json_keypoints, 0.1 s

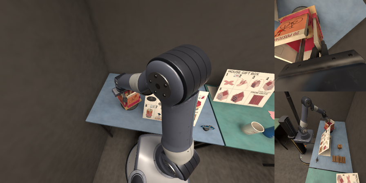R 396 357 207, 26 26 -93, -71 70 0, 10. Base. Head 10 53. Camera 14 167 772, 60 10 -80, 17 -99 0
{"arm": {"points": [363.9, 325.4, 318.1, 406.1, 346.7, 206.8, 385.0, 367.5, 206.7]}, "base": [0.0, 0.0, 0.000], "head": [0.167, 0.922]}

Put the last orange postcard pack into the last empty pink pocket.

{"arm": {"points": [363.6, 325.5, 309.2, 404.8, 347.8, 197.9, 385.8, 366.6, 197.8]}, "base": [-0.1, -0.2, 0.000]}
